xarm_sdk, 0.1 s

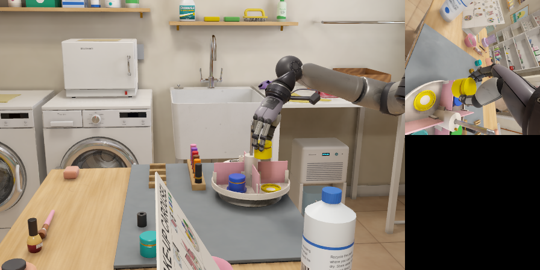R 284 -432 177, 11 -14 -98, 81 59 1, 38, tips 13 14 104, 20 65 105, 5 65 105, -8 36 46. Base. Camera 835 512 486, -37 -89 -26, -93 38 1
arm.set_servo_cartesian([284.1, -432.1, 177.1, 179.6, 10.5, 126.1])
arm.set_gripper_position(401)
arm.move_thumb(12.8, 14.4, 104.4)
arm.move_index(19.8, 64.9, 105.0)
arm.move_middle(5.3, 65.2, 105.1)
arm.move_ring(-8.2, 35.7, 46.5)
base.move(0.0, 0.0, 0.0)

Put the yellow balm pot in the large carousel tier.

arm.set_servo_cartesian([249.1, -446.2, 131.5, 179.5, 10.4, 133.6])
arm.set_gripper_position(248)
arm.move_thumb(13.0, 26.2, 102.4)
arm.move_index(19.1, 60.4, 105.0)
arm.move_middle(5.2, 59.1, 103.9)
arm.move_ring(-8.2, 35.7, 46.4)
